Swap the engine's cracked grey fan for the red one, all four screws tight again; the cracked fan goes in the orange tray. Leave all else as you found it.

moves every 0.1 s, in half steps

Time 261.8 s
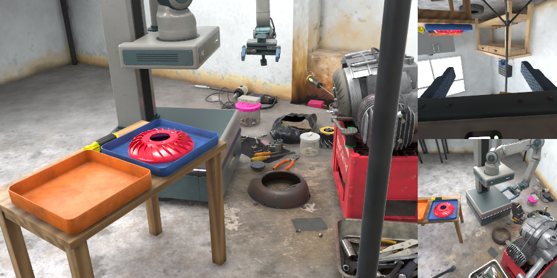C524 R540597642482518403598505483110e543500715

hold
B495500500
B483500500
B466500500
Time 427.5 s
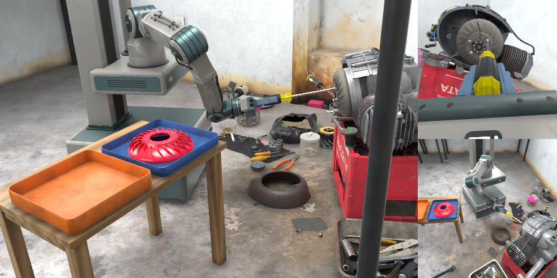C524 R555633635597482486478449417031e480569598

R501496498393520513500
R501494498430514509500
R501496498469506504500
R493498499
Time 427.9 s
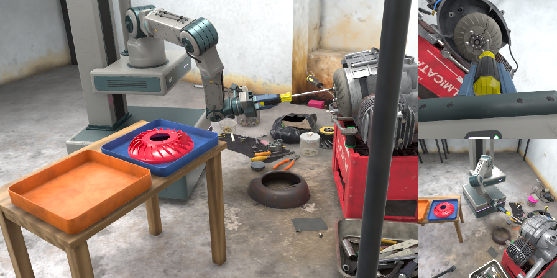C524 R555633634597482485477419446031e488565603

R487500500507498498500e486508492
R489502501549490492500e463524479
R496500502592482486500
R499500502620478482500
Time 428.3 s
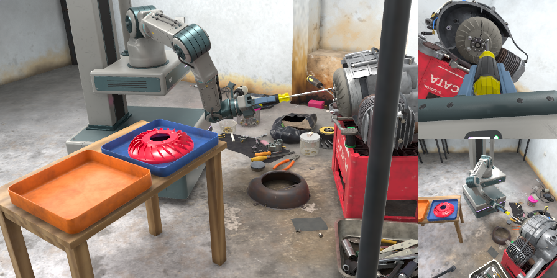C524 R553633635597482486478449417031e482568599

R500496503624476480500
R502498501623476482500
R502500501623476482500
R500500500625476483500e432540480
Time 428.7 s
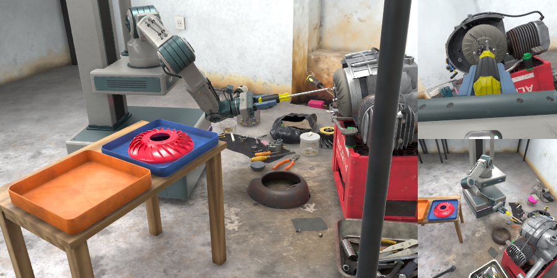C524 R553633635597482485492534406031e470576594

R500500500626476481500
R500498500624476480500
R500498500624476480500
R500498500623474482500
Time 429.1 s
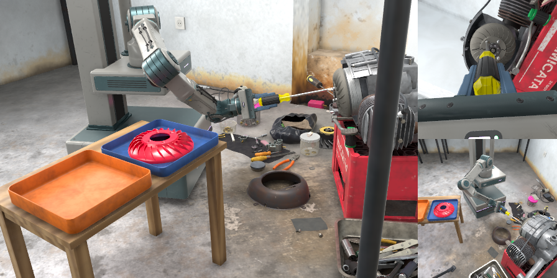C524 R554633635597482485510589456031e457585591

R499498502623474482500
R500500500623476482500
R500498500618478482500
R503498500587484486500e462534506
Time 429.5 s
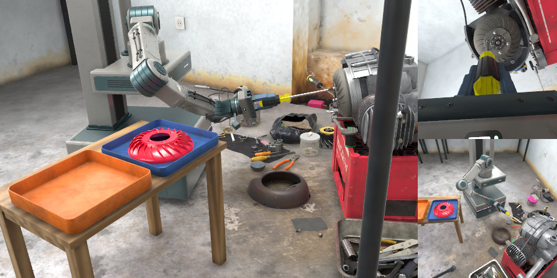C524 R554633635597482485523585547031e447592591

R503498500549490492500
R504498501
hold
R504498505500500500500
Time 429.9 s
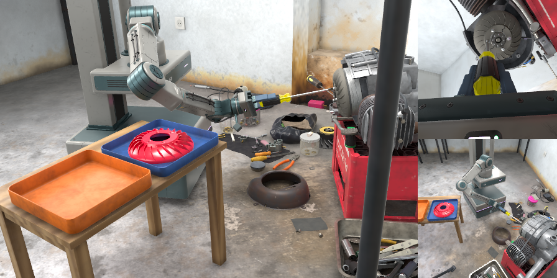C524 R554633635597482485524578558031e444595592

R504498505
R504498505
R504498505
R502498507
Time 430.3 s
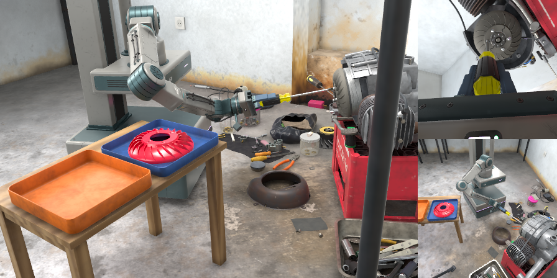C524 R554633636597482484524577559031e444596592

hold
R506498499
R508498493
R509498492
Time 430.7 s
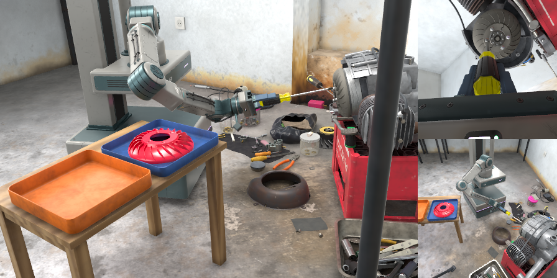C524 R554633636597482486523577559031e444595592

R509498495
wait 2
R504498498
R503498500
R501498498
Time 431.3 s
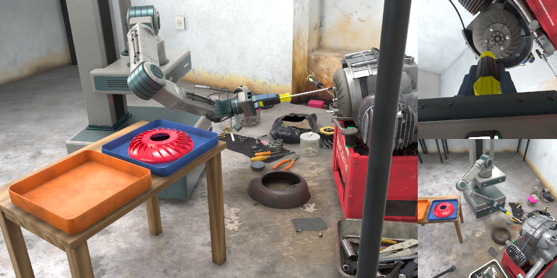C524 R554633636597482486523578559031e444595592

R502500497
R502500494
R502500494
R502500494
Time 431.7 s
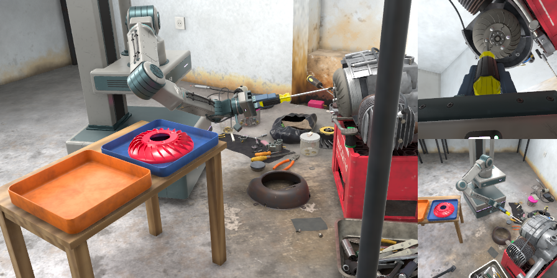C524 R554633636597481487523578559031e444594592

R502500494
R502502491
hold
R502500491
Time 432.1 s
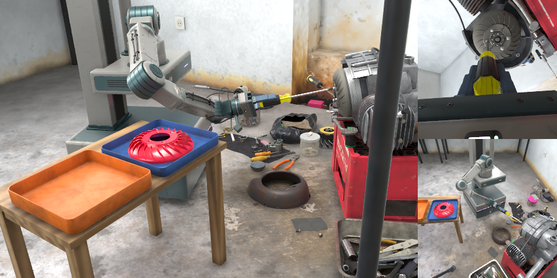C524 R554633635597481487523578559031e444594592

hold
R506496499
R509496505
R511494506
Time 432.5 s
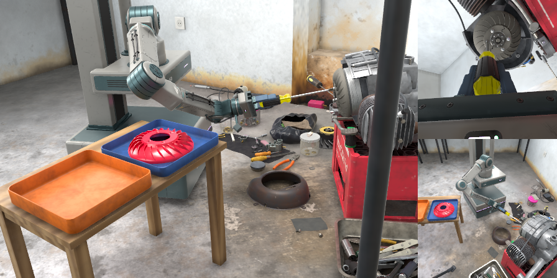C524 R554633635597482486523578559031e444595592

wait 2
R508496499
hold
R507498501
R503498500
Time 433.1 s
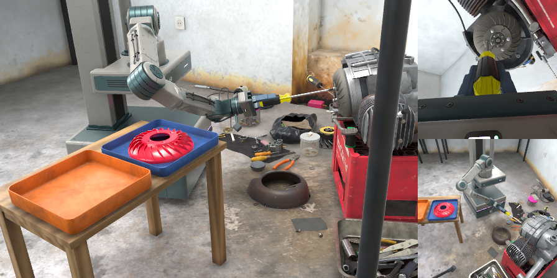C524 R554633635597482485523578559031e444595592

R502498501
R503496502
R504496505
R504496505
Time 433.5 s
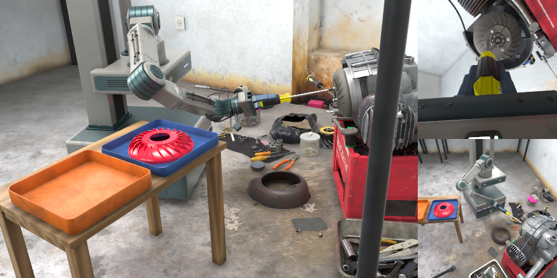C524 R554633636597482484523578559031e444595592

R502496507
R504498505
R502498507
R502498507
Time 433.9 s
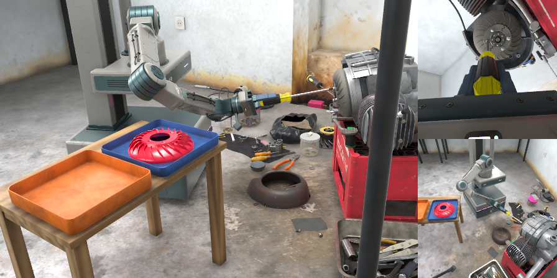C524 R554633636597482484524578558031e445596592

R502498504
R505498496
R506498492
hold
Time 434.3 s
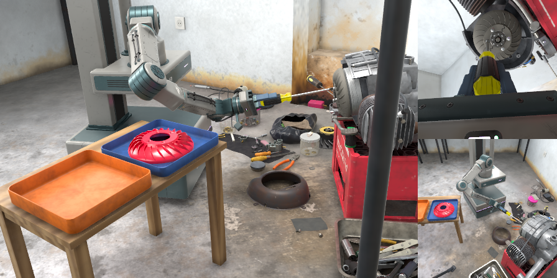C524 R555632636597482485524578559031e445595592

hold
hold
R503500500458508505500
R503502500415516512500
